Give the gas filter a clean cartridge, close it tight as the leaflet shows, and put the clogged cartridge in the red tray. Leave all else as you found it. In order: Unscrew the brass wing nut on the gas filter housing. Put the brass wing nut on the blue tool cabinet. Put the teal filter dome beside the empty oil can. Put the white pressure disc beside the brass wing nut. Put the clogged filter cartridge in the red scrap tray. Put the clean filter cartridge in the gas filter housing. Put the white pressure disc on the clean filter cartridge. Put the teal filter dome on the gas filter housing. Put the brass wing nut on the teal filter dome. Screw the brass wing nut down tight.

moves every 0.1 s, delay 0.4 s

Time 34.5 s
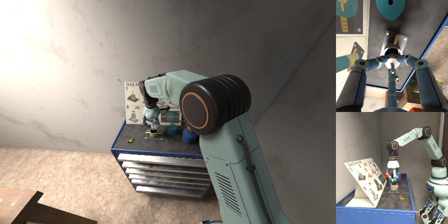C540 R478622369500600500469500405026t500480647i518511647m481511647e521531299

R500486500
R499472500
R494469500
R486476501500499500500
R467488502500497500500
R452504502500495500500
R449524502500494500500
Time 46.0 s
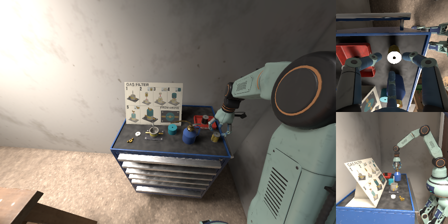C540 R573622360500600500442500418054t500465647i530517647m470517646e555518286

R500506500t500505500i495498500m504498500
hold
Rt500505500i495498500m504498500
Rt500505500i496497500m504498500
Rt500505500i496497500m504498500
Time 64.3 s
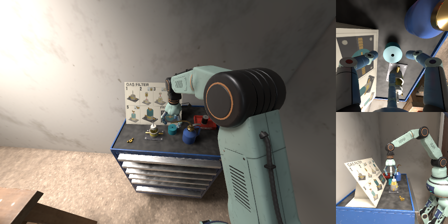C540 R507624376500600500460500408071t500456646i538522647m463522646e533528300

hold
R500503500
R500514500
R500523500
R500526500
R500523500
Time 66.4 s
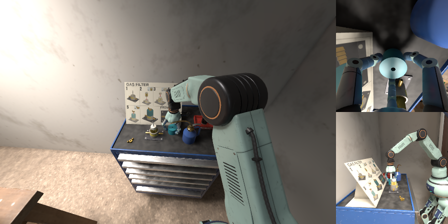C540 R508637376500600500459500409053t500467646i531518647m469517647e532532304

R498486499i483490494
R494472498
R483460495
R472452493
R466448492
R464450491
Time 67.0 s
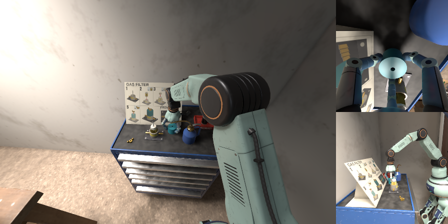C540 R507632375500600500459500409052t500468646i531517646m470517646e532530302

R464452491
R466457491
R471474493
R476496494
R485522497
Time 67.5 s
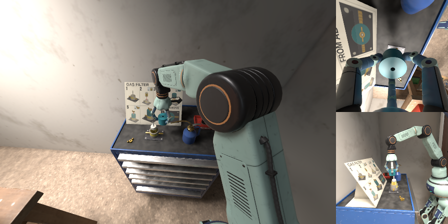C540 R489605371500600500459500409052t500468646i531517646m470517646e528526295

R494539499
R498541500
R500531500
R500518500
hold
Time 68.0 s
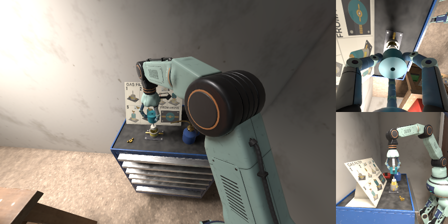C540 R479608369500600500459500409052t500468646i531517646m470517646e523528296

hold
hold
hold
hold
R500501500
R500503499
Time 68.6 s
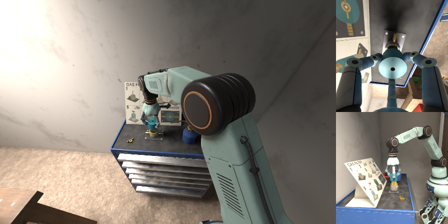C540 R478616369500600500459500409052t500468646i531517646m470517646e522530298

R500505499
R500505500
R500505501
R500505500
R500505500
R500505500
R501505500
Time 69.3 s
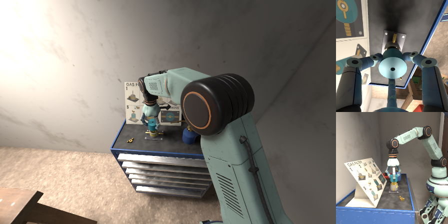C540 R478619369500600500459500409052t500468646i531517646m470517646e522530298

R500505500
R500505500
R500505500m518492494
R500505500
R500505500
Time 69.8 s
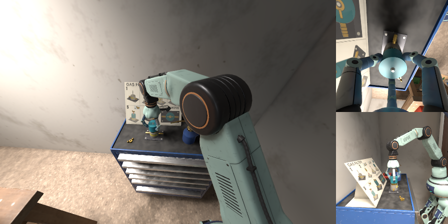C540 R478622369500600500459500409052t500468646i531517646m470517646e521531299

R500505500
R500505500
hold
R500500500
hold
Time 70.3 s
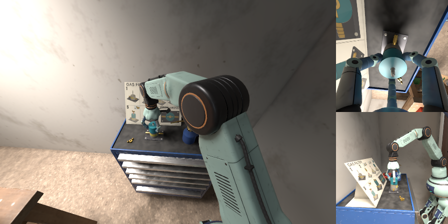C540 R478625369500600500459500409052t500468646i531517646m470517646e521532299

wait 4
R500499499t500510497i485492495m515493495
Rt500504499i494497499m506497499
Rt500499500i501500500m499500500
Rt500497500i502501500m498501500
Rt500496500i504502500m496502500
Rt500490500i507505500m492505500
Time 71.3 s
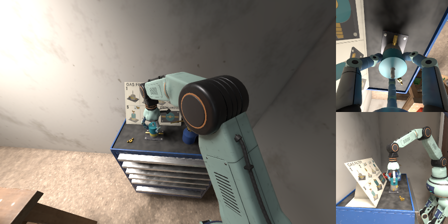C540 R478625368500600500459500409053t500468646i531518647m470518646e521532299

Ri505504500m494503500
Ri503502500m497502500
R500498500
R500488500
R499477500
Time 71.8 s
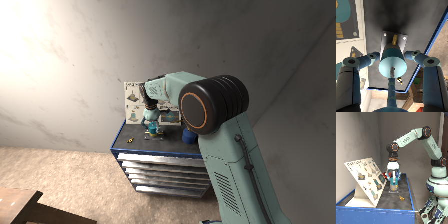C540 R478625368500600500459500409070t500458646i538522647m463521647e521532299

R493475498
R484480494500499500500t500506500i495497500m505497500
R469488489500498500500t500512500i489494500m510494500
R455496484500496500500t500512500m510494500
R448505482500495500500t500512500i489494500m511494500
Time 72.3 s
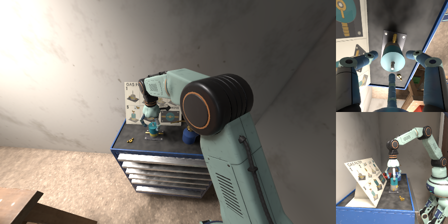C540 R477617368500600500459500409072t500456646i538522647m462522647e521530298

R448512481500494500500t500501500i498499499m502499499
R453523483500495500500t500505499i492495498m507496498
R463532487t500504500i496497500m504497500
R478533493500499501500i497498501m503498501
R491528497t500499501i500500501m499500501
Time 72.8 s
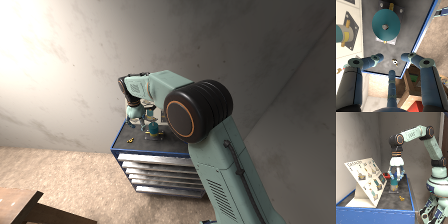C540 R454616360500600500466500406043t500471646i526515647m475515647e510535297

R498517499t500505498i493496497m507496497
Rt500501500i499500500m501500500
Rt500505499i494497498m506497498
R500500500t500508497i490495496m510495496
Rt500499501i502501501m498501501
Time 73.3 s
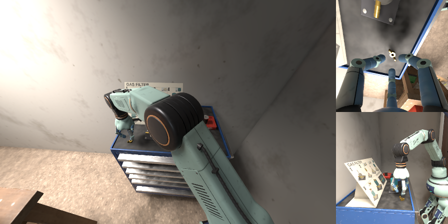C540 R443631356500600500469500405033t500475646i521512646m479512646e502542298

hold
R500501500500501500500
R500508500500509500500
R500517500500516500500
R500522500500512500500
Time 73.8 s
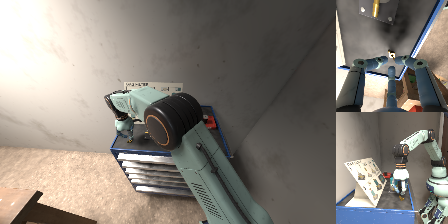C540 R443631356500600500469500405026t500478646i518510646m482511645e502542298

R501522500
R501516500
R500508500t500505500i496498500m504498500
hold
Rt500505500i496498500m504498500
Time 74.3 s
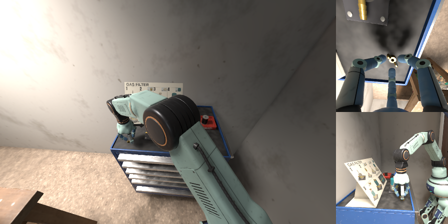C540 R443640356500600500454500411032t500476647i520512646m479512646e501544300

Rt500505500i496497500m504498500
Rt500505500i496497500m504498500
Rt500505500i496497500m504497500
Rt500505500i495498500m504497500
Rt500506500i499500500m501500500
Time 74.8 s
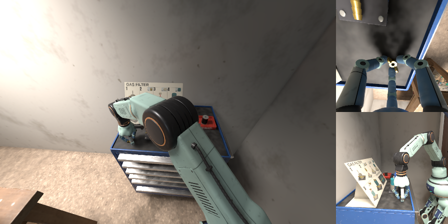C540 R443641356500600500454500411021t500482647i516509647m484510646e501545300

Rt500503498i495498497m505498497
Rt500505496i491495495m509496495
Rt500507495i487492493m513493493
Ri488493494m512494494
Rm511495494
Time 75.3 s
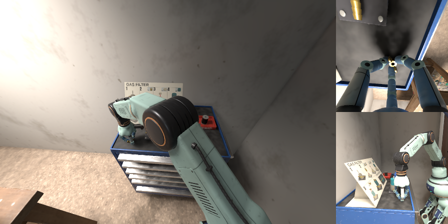C540 R443641356500600500454500411014t500488647i514508647m486508647e501545300

hold
hold
R500488500
R501473501
R505458502
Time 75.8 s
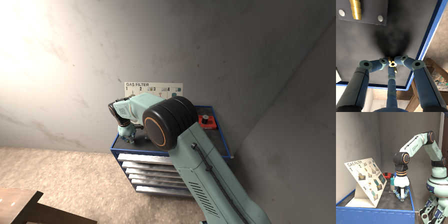C540 R443641356500600500454500411012t500488646i513507646m487507646e501545300

R510450503
R520448507499497500500
R531453511499493500500
R542467515500488499500
R548478518500484499500
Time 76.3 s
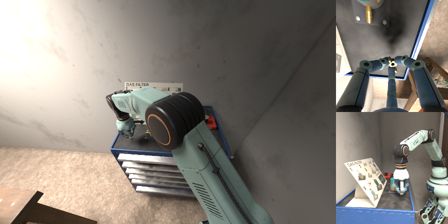C540 R447622357500600501455500411012t500488646i513507646m487507646e505539297

R550487519500484500500i488495494m512496495
R547494517500486500500
R534503512500492499500
R519510507
R508509503
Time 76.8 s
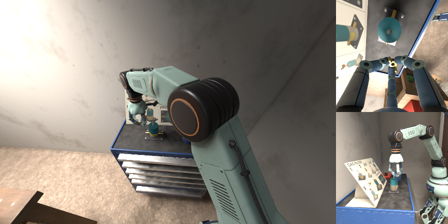C540 R471608366499600500478500402012t500488646i513507646m487507646e518530296

hold
hold
hold
R500501500
R500502500
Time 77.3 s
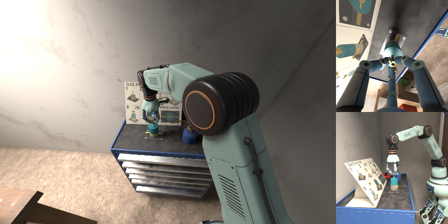C540 R478611369500600500482500402012t500488646i513507646m487507646e522529297

R500503500
R500504500
R500505500
R500505500
R500505500t500506498m513496494
R500505500
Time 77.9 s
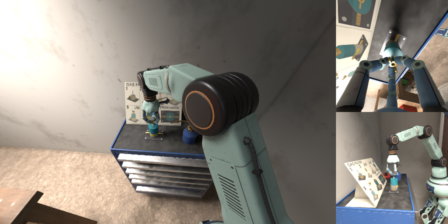C540 R478612369500600500482500402012t500488646i513507646m487507646e522529297

R500505500
R500505500
R500505500
R500505500
hold
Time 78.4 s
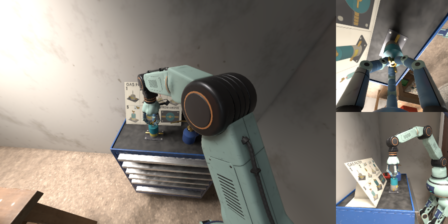C540 R478615369500600500482500402012t500488646i513507646m487507646e522530297

R500500500
hold
hold
hold
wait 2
R500500499500524500500
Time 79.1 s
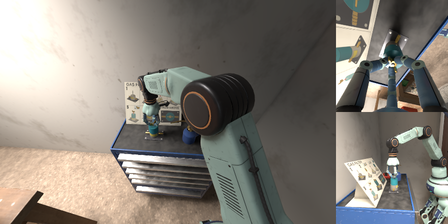C540 R478617369500600500482500402012t500488646i513507646m487507646e522530298

R500500499500548500500
R500500500500557500500i487497494m512496494
R500500500500558500500
R500500500500559500500
R500500500500553500500t500505498i490498496m508496496
R499500500500535500500t500502499i496499499m503499499
Rt500499500i501500500m499501500
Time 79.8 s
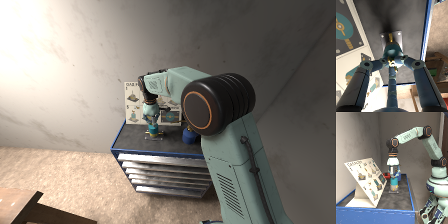C540 R478617369500600500412500452012t500488647i514507646m488508646e522530298

R499501501t500497500i502502500m497502500
Rt500495500i504503500m496503500
Rt500482499i513510499m487507500
hold
Rt500490500i506505500
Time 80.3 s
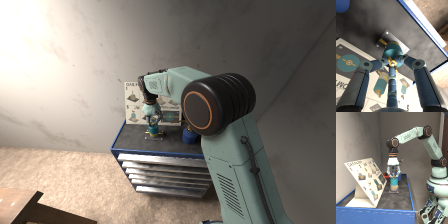C540 R478617369500600500400500491016t500485647i517507647m487509646e522530298

Rt500498500
Rt500501500m499500500
Rt500501500i499500500
hold
hold
